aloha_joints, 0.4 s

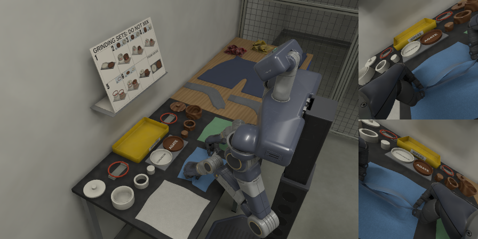R joints -10 -27 -13 126 -13 -61 28, 319 -92 17, 2 18 -98, 100 -4 2, 0, tips 14 30 125, 18 45 124, 6 45 63, -10 42 56, -22 42 51. L joints -16 -25 -8 125 -9 -62 26, 324 85 15, 1 -18 -98, -100 3 -2, 1, tips 14 -27 124, 18 -42 122, 7 -45 63, -10 -41 57, -22 -42 51. Torso joints 604. Base. Camera -92 982 1170, 38 -68 -63, -87 -49 1
[-0.284, -0.436, -0.144, 2.182, -0.165, -1.076, 0.446, 0.01, 0.014, -0.027, 0.124, 0.018, -0.042, 0.122, 0.007, -0.045, 0.063, -0.010, -0.041, 0.057, -0.022, -0.042, 0.051, -0.175, -0.478, -0.233, 2.203, -0.231, -1.066, 0.482, 0.00, 0.014, 0.030, 0.125, 0.018, 0.045, 0.124, 0.006, 0.045, 0.063, -0.010, 0.042, 0.056, -0.022, 0.042, 0.051, 0.604, 0.000, 0.000, 0.000]

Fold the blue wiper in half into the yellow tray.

[-0.284, -0.435, -0.143, 2.186, -0.167, -1.078, 0.444, 0.00, 0.018, -0.062, 0.110, 0.024, -0.017, 0.105, 0.007, -0.045, 0.063, -0.010, -0.043, 0.056, -0.022, -0.042, 0.051, -0.175, -0.475, -0.235, 2.207, -0.236, -1.071, 0.483, 0.00, 0.019, 0.068, 0.108, 0.024, 0.016, 0.105, 0.007, 0.045, 0.063, -0.010, 0.043, 0.056, -0.022, 0.042, 0.051, 0.603, 0.000, 0.000, 0.000]
